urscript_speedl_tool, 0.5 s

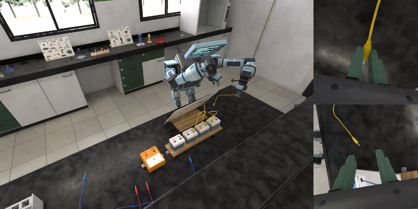R 463 688 1094, 44 89 14, 55 -15 -82, 34. L 730 869 1179, 0 100 -1, 73 1 69, 10. Base. Camera 956, -2 63 78, 100 3 0

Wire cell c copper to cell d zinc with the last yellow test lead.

speedl(in_tool([0.002, -0.053, 0.251, 0.18, -0.69, -0.52]), a=5) # right
rq_move(175) # right
speedl(in_tool([0.000, 0.000, 0.001, 0.00, 0.00, 0.00]), a=5) # left
rq_move(255) # left
set_base([0.000, 0.000, 0.000])
